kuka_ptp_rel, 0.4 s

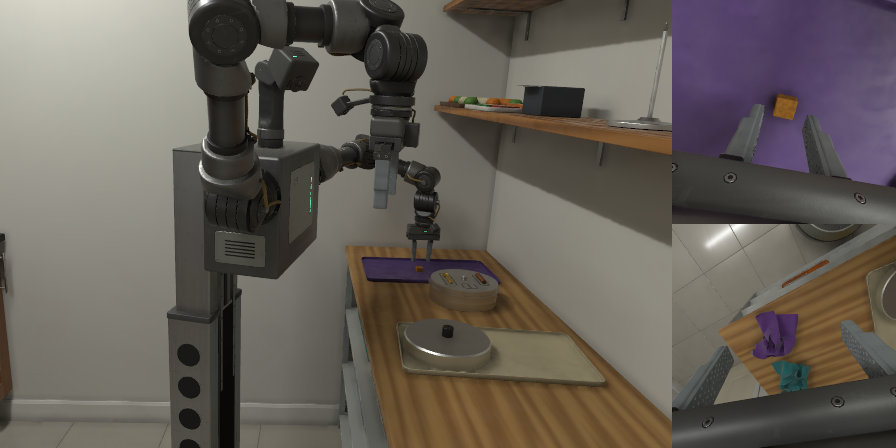R joints -5 146 26 108 -80 57 130, 377 -399 465, 0 0 -100, 0 100 0, 110. L joints 110 76 -130 88 -70 6 -153, 409 624 52, 0 0 -100, -97 -26 0, 40. Torso joints 748. Base. Camera 468 -1245 624, -19 95 -24, 98 21 5

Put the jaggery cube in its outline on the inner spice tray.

R: PTP_REL {A1 -0.01, A2 0.07, A3 0.09, A4 0.02, A5 0.01, A6 0.04, A7 0.10}
L: PTP_REL {A1 -0.41, A2 0.01, A3 -0.08, A4 -0.22, A5 0.46, A6 0.03, A7 -0.18}
